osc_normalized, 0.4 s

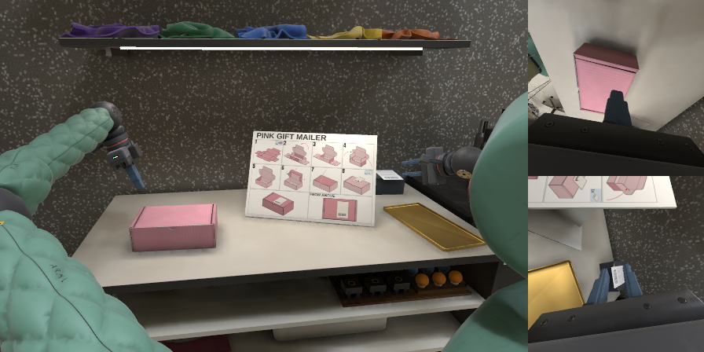R 756 -568 163, 94 7 -34, 35 -9 93, 26. L 980 245 161, -12 -32 -94, 94 -34 0, 0. Base. Camera -30 325 505, 86 -41 -32, -43 -90 0

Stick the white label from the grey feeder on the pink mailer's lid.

[0.317, -0.472, -0.130, -0.131, -0.238, -0.023, 0.46, 0.000, 0.000, 0.000, 0.000, 0.000, 0.000, 0.99, 0.000, 0.000, 0.000]
